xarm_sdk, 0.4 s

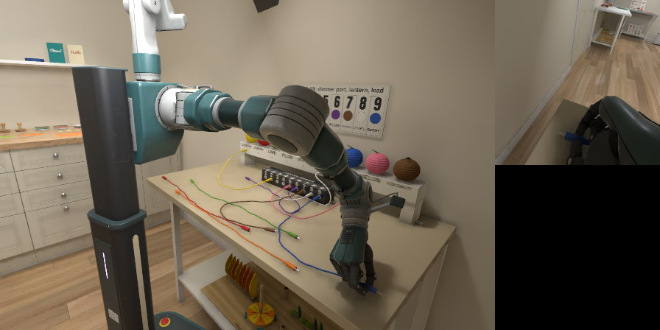R 45 -652 18, -14 -43 -89, -95 32 -1, 0, tips 18 35 106, 19 56 108, 7 44 63, -10 41 57, -22 41 52. Base. Camera -493 -642 442, 84 47 -29, 49 -87 2
arm.set_servo_cartesian([44.8, -651.9, 17.5, -179.6, -26.8, -108.6])
arm.set_gripper_position(2)
arm.move_thumb(18.1, 35.2, 106.0)
arm.move_index(18.5, 56.4, 107.6)
arm.move_middle(6.6, 44.4, 63.3)
arm.move_ring(-9.8, 41.5, 56.6)
arm.move_little(-21.8, 40.7, 51.6)
base.move(0.0, 0.0, 0.0)

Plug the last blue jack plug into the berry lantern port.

arm.set_servo_cartesian([77.9, -640.2, 64.9, -178.1, -26.9, -101.5])
arm.set_gripper_position(0)
arm.move_thumb(18.3, 38.8, 103.8)
arm.move_index(19.5, 52.9, 105.4)
arm.move_middle(6.6, 44.3, 63.2)
arm.move_ring(-9.9, 41.9, 55.9)
arm.move_little(-21.4, 40.7, 51.5)
base.move(0.1, 0.0, 0.0)
